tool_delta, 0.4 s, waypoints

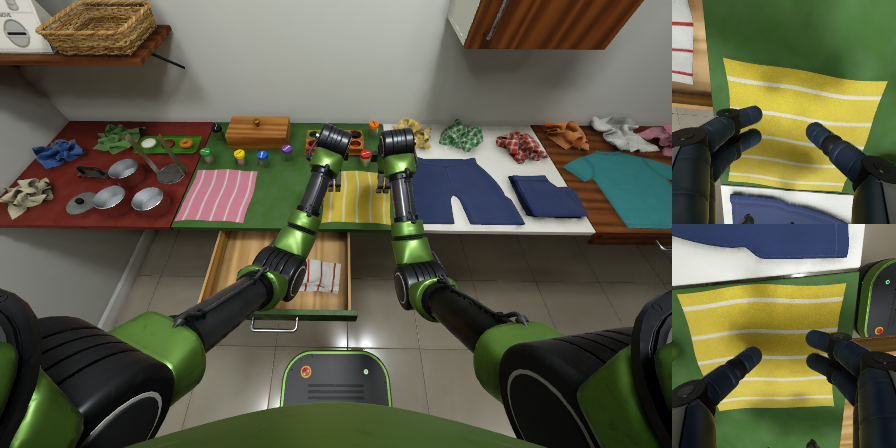R 152 649 575, 0 100 0, -1 0 -100, 39, tips 0 -29 146, 12 28 147, -12 27 147. L -5 648 581, 0 100 0, 0 0 100, 39, tips 0 29 145, 12 -27 147, -12 -28 147. Base. Head 0 57. Camera 1565, 0 84 54, 100 0 0

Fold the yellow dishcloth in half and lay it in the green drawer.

R507477543499500506501t500500500i500500500m500500500 L494525542500500500500t500500500i500500500m500500500 B500500500
